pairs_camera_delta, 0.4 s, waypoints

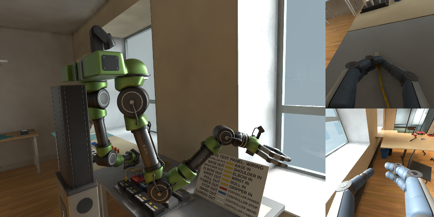R 453 190 725, 71 38 -60, -65 3 -76, 24, tips 0 -21 145, 12 20 146, -12 20 146. L -314 505 1700, -63 56 54, 74 22 64, 1, tips 0 10 143, 12 -2 141, -12 -15 147. Base. Camera 719, -5 -99 -11

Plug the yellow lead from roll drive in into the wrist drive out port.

R: position x=+0 y=+0 z=+0 grip=-1 thumb thumb_x=+0 thumb_y=+1 thumb_z=+0 index index_x=+0 index_y=+0 index_z=+0 middle middle_x=+0 middle_y=-1 middle_z=+0 | L: position x=+14 y=-83 z=-34 rotation rx=-4.4 ry=+2.5 rz=-5.6 grip=-1 thumb thumb_x=+0 thumb_y=-16 thumb_z=-8 index index_x=+0 index_y=+5 index_z=-2 middle middle_x=+0 middle_y=+23 middle_z=-10 | base forward=+0 left=+0 turn_left=+0.0
